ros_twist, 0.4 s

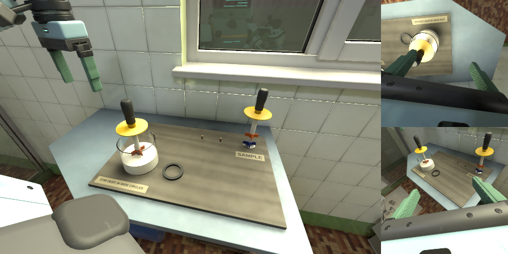R 434 -57 288, 22 89 -39, 98 -21 5, 110. L 326 504 301, 1 -1 -100, -18 98 -1, 110. Base. Camera 214 58 432, 62 54 -58, 66 -75 0

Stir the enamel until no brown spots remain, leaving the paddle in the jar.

finished: true
